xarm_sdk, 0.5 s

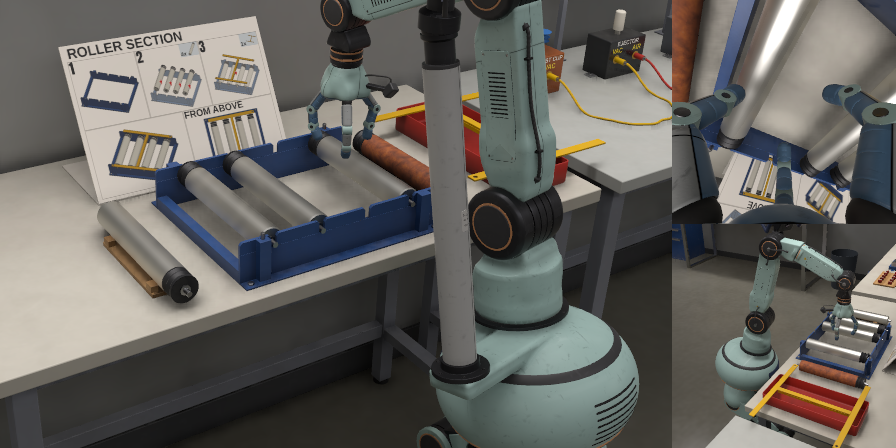R 362 -1 137, -1 -1 -100, 18 98 -1, 88, tips 0 -52 146, 45 26 146, -45 26 146. Base. Camera -911 1292 953, 62 -62 -48, -69 -72 4
arm.set_servo_cartesian([361.9, -1.1, 136.6, -179.3, -0.2, 169.9])
arm.set_gripper_position(528)
arm.move_thumb(0.0, -52.2, 146.2)
arm.move_index(44.8, 26.1, 146.4)
arm.move_middle(-45.2, 26.4, 146.4)
base.move(0.0, 0.0, 0.0)

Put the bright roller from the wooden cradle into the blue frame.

arm.set_servo_cartesian([361.6, 128.6, 135.6, -179.9, -0.4, 169.9])
arm.set_gripper_position(530)
arm.move_thumb(0.0, -52.1, 146.1)
arm.move_index(44.6, 26.6, 146.1)
arm.move_middle(-45.5, 26.5, 146.4)
base.move(0.1, 0.1, 0.0)
